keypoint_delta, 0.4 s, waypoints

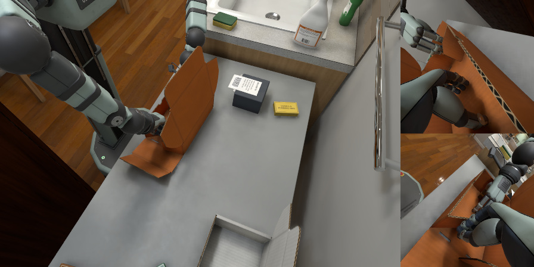R -157 712 461, -8 100 -4, 51 7 86, 0, tips 12 36 104, 19 42 106, 3 43 105, -11 42 102. L -64 758 585, 10 99 -4, 36 0 93, 63, tips 12 -3 105, 17 -80 105, 4 -78 105, -11 -79 102. Base. Camera 773, 0 84 54, 100 0 0

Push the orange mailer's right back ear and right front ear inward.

R508501528486498502490499510t501504498i500498499m500500500r500500500 L500510502504497509502502500t500501500i500502500m500500500r500499499 B500500500
